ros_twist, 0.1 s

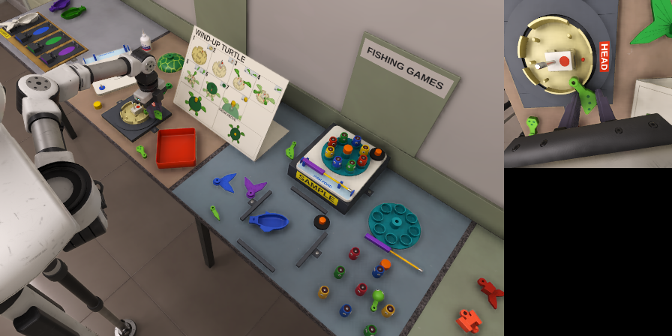R 664 437 37, -1 0 -100, 97 25 -1, 28. Base. Camera 245 -508 1036, 41 42 -81, 73 -68 1

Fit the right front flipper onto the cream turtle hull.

twist: {linear: {x: -0.001, y: 0.001, z: -0.014}, angular: {x: 0.00, y: 0.00, z: 0.00}}
gripper: {position: 0.020}
cmd_vel: {linear: {x: 0.000, y: 0.000}, angular: {z: 0.00}}
